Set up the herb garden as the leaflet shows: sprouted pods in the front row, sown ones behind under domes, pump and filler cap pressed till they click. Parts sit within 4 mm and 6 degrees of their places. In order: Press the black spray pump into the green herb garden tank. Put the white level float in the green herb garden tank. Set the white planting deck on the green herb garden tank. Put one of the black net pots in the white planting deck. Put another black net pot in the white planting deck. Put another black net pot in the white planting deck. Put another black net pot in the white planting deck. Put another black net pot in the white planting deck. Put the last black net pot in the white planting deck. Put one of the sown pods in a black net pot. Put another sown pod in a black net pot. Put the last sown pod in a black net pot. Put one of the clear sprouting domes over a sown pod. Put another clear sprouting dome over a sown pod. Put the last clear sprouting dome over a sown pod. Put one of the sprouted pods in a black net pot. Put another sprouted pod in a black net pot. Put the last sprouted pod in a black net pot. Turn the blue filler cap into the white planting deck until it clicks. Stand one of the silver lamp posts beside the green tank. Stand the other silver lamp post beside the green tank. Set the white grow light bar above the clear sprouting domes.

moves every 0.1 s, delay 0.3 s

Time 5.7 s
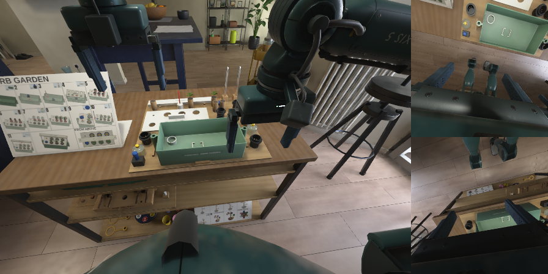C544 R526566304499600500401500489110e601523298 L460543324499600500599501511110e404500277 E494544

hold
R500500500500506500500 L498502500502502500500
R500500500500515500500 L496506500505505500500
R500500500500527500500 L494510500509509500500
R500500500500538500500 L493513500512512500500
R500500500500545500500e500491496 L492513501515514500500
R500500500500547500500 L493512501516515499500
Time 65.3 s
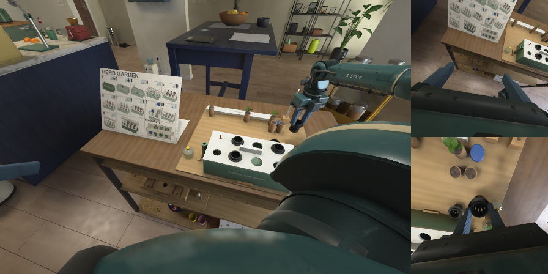C543 R591605373499600501599500517037e610534301 L411561289512571569599500483110e375530183 E465544

R452483458499492501500
R452484458499492501500e503498492
R451484458499492500500
R450486458499492500500
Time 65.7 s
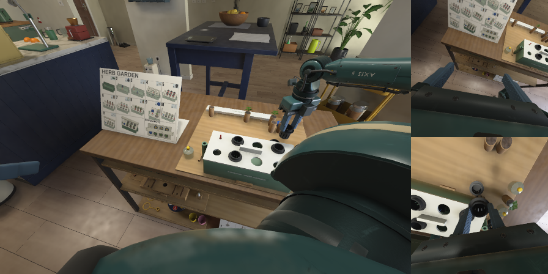C543 R571598355500600501596500529037e612527293 L411561289512571569599500483110e375529183 E465544

R452495459499494500500
R457506463499495501500
R470515475
R486517488
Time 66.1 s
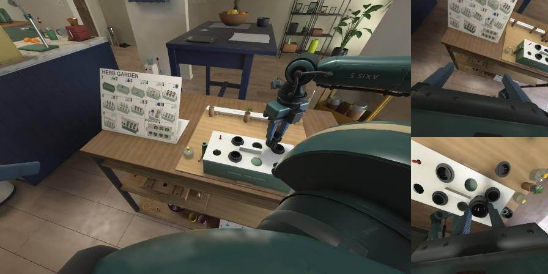C543 R552593338501600501592499538037e613529295 L411562289512571569599500483110e375530183 E465544

R495513496
R498507499
hold
R500501500
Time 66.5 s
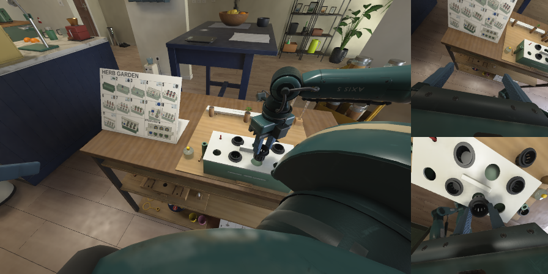C543 R543599331500600500591500541037e611532299 L411562289512571569599500483110e374530183 E465544

hold
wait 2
R500506500501499500500
R500513501502499500500
R500520500
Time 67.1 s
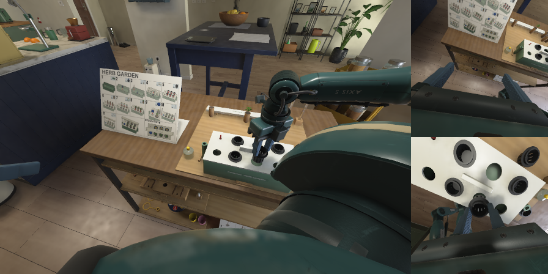C543 R543600331500600500591500541037e611532299 L411562289512571570599500483110e374530183 E465544

R500524500501500501500
R500523500
R500528501
R500528502
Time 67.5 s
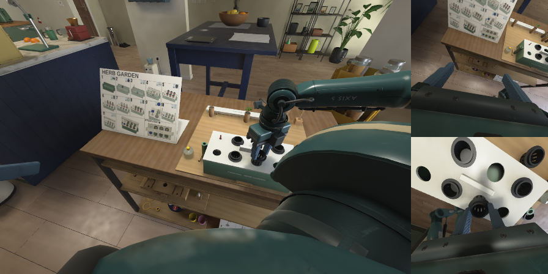C543 R544605332500600503591499541037e611532301 L411562289512571570599500483110e375530183 E465544

hold
hold
hold
hold
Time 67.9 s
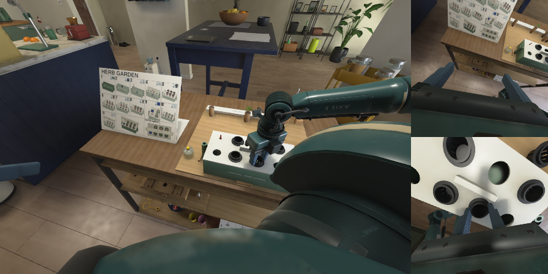C543 R543612331499600501591500541037e610533302 L411562289512571569599500483110e374530182 E465544

hold
R500499500500500500511
hold
hold
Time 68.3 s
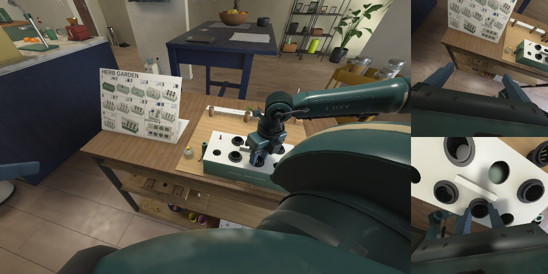C543 R543612331499600502591500541036e610533302 L411562289512571570599500483110e374530182 E465544

hold
R500495500
R502487500
R514481497
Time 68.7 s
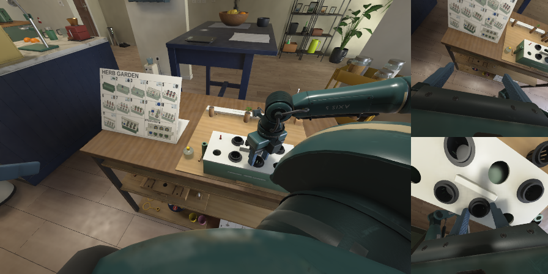C543 R543612331499600502591500541047e610533302 L411562289512571570599500483110e374530183 E465544

R535482493e510470460
R552488490499500499506e512462445
R558498488e506466445
R561505488499501500500e502472448
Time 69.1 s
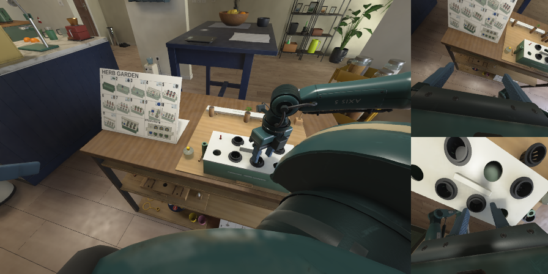C543 R550606330499600502591500541047e612526293 L411562289512571569599500483110e375530182 E465544

R561508489e499480455
R560514489499500500500e498488467
R553524490e500497482
R540528493e502504494
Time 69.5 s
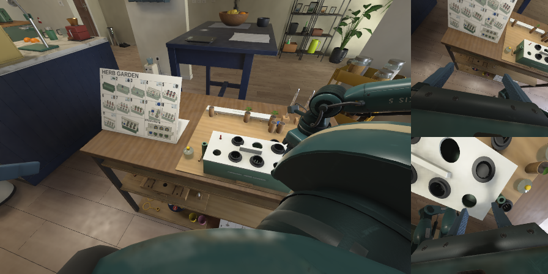C543 R572606326499600501591500541053e614516276 L411562289512571570599500483110e375530183 E465544

R521524496
R507517499
R501509500
R500504500
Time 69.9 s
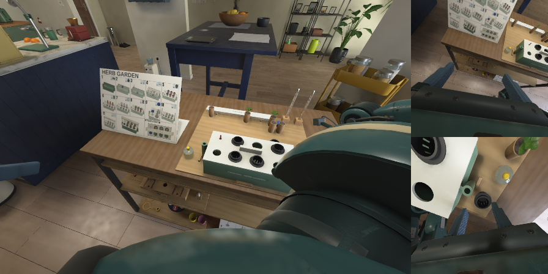C543 R592617322499600500591501541053e614515267 L411562289512571569599500483110e374530183 E465544

hold
R500501500
hold
R500500500
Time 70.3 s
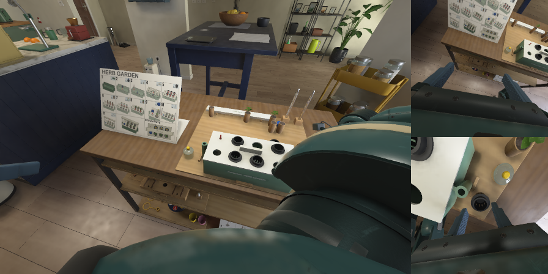C543 R593619322500600500591500541053e614515269 L411562289512571570599500483110e375530183 E465544

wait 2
R501503500
R501507500
R501511501
R501512500
R501511500
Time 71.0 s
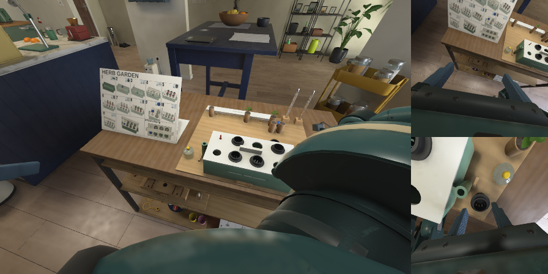C543 R593621322500600500591500541053e615516270 L411562289512571570599500483110e374530183 E465544

R501509500501500500478
hold
R500501500
hold
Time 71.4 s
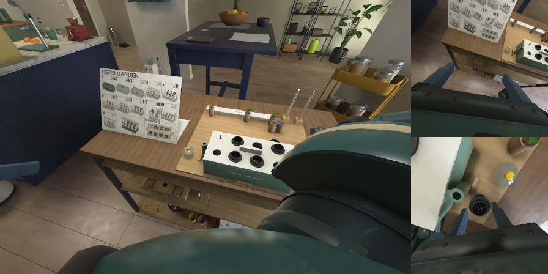C543 R593625322500600500591500541053e615517273 L411562289512571569599500483110e375530183 E465544

hold
hold
R500498500
R500489500
R500475500
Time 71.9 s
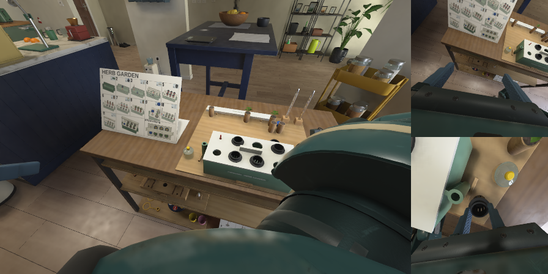C543 R593626322500600501591500541037e615517273 L411562289512571570599500483110e375530183 E465544

R499456500e495485473
R494442500e493483468
R477444502499500500500e493486480
R458457505
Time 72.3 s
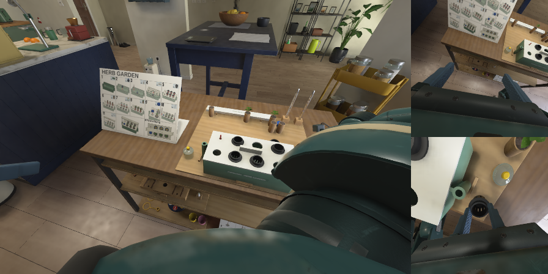C543 R593615322500600501591500541037e614513266 L411562289512571569599500483110e374530182 E465544

R443480507
R438499508499500500500
R448507506
R466506504
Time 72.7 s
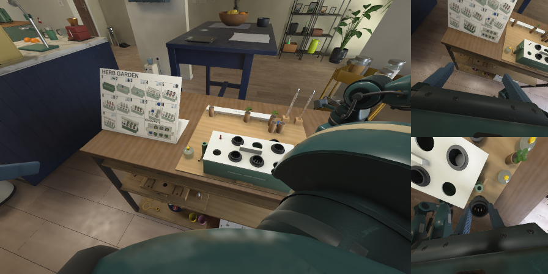C543 R578597324500600501591499541037e612509265 L411561289512571570599500483110e375530183 E465544

R482503502
R491502501
hold
hold
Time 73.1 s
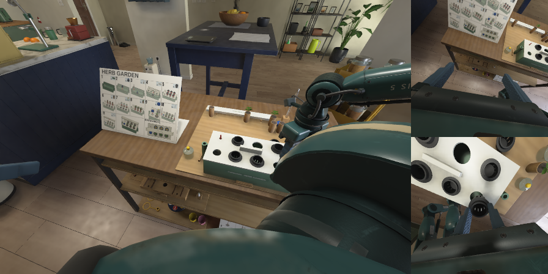C543 R562599326500600500591500541037e612513279 L411561289512571570599500483110e375530183 E465544

hold
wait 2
R500506501501500500500
R500513501502500501500
R500521500
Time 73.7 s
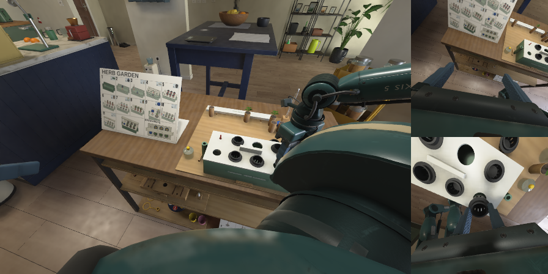C543 R561600326500600500591500541037e612513280 L411561289512571570599500483110e375530183 E465544

R500524500
R500522500
R500517500
R500509500
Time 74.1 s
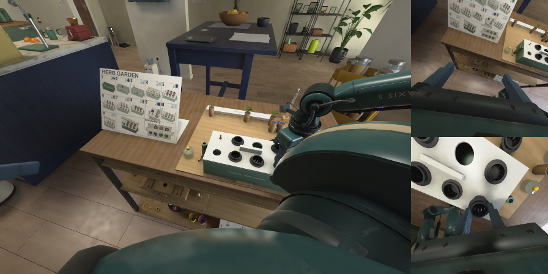C543 R561607326499600501591500541037e612514283 L411561289512571570599500483110e374530183 E465544

R500503500
hold
R500500500
R500500500500500500511
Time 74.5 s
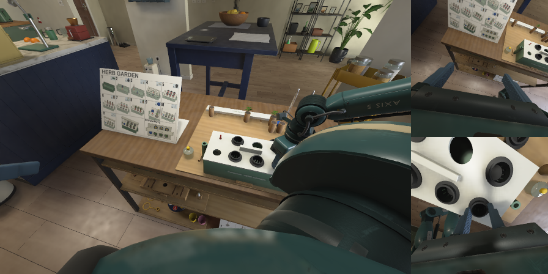C543 R562612326499600502591500541037e612516286 L411561289512571570599500483110e375530183 E465544

hold
hold
hold
R500499500
R500490501
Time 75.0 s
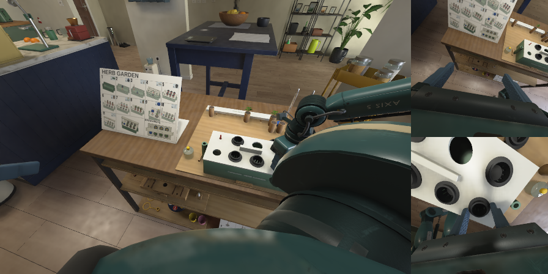C543 R562612326499600502591500541048e611516286 L411561289512571570599500483110e375530183 E465544

R502480506e502498490
R508473523e503502493
R513472541499500500506
R517476555
R518485559499500499500
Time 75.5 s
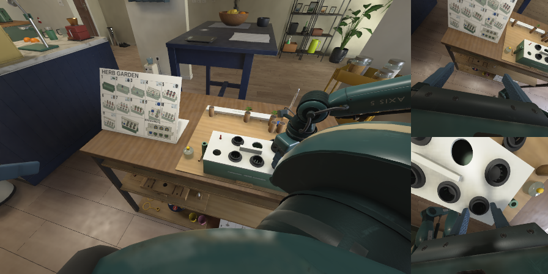C543 R562607328499600502591500541048e612516283 L411561289512571570599500483110e375530183 E465544

R519500559
R518515555
R513536540
R507549523500499499500
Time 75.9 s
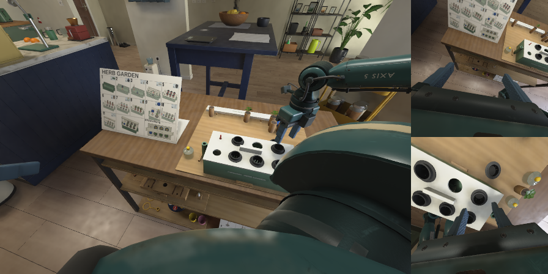C543 R568598347499600500591501541054e612520290 L411562289512571570599500483110e375530183 E465544

R503545509
R502531502
R501516500
R500508499
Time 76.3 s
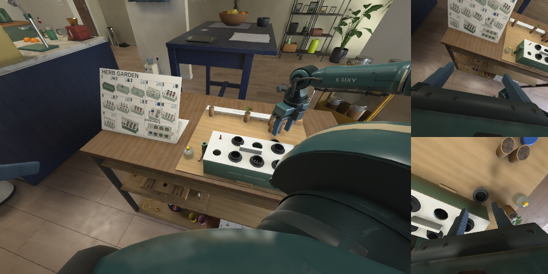C543 R574613365500600499591501541054e608533304 L411561289512571570599500483110e374530183 E465544

hold
hold
hold
hold
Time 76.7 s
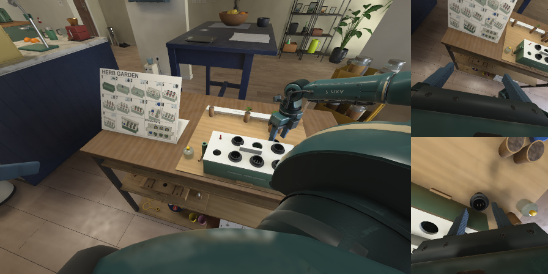C543 R574619365500600500591500541054e608534305 L411561289512571570599500483110e375530183 E465544

hold
R500504500
R500507500501501501500
R500511500
R500512500
R500511500
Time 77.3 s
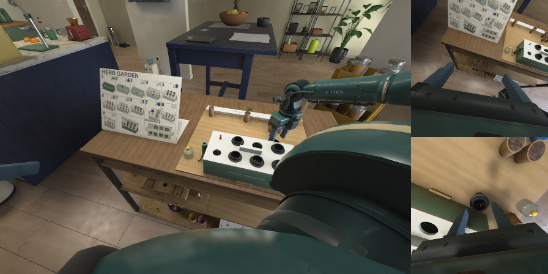C543 R574620365500600500591500541054e608534305 L411561289512571570599500483110e375530183 E465544

R500509500500500500478
hold
hold
hold
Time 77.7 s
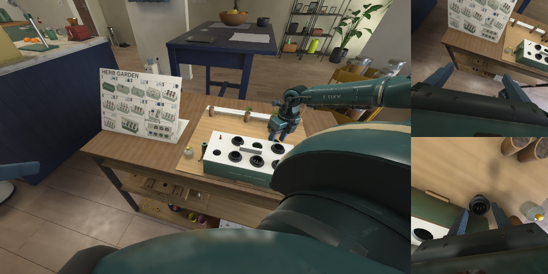C543 R574625365499600501591500541054e608536306 L411562289512571569599500483110e374530183 E465544

R500500500
hold
R500498500
R500489500
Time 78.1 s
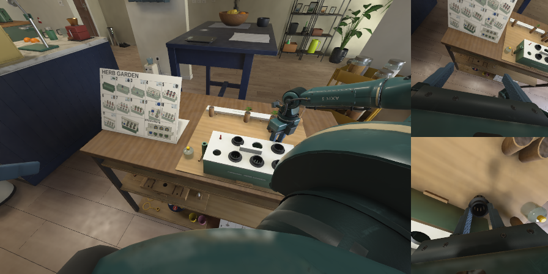C543 R574625365499600501591500541036e608536306 L411561289512571570599500483110e375530183 E465544

R500476500
R499458500
R496445498
R483445490e505489487
R468455481
